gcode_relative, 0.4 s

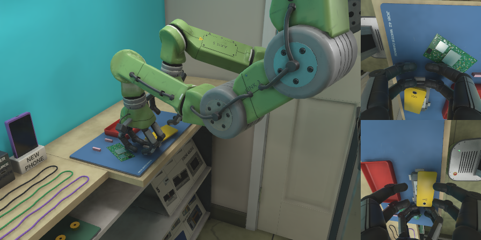R 444 -58 910, 17 7 -98, -98 4 -17, 45, tips 18 -31 132, 18 30 131, -18 30 131, -18 -31 131. L 455 46 859, 0 -12 -99, 100 0 0, 13, tips 18 15 131, 18 -15 131, -18 -15 131, -18 15 131. Camera 13 702 1325, 40 -81 -43, -90 -43 -2

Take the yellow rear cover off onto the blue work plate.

T1 G91 G1 X-6.9 Y11.6 Z-11.2 A-3.3 B1.2 C-3.7 S46.6
T1 M100 (thumb) 0.0 0.8 -1.0
T2 G91 G1 X-0.3 Y3.0 Z-0.5 A0.3 B0.0 C0.0 S13.8
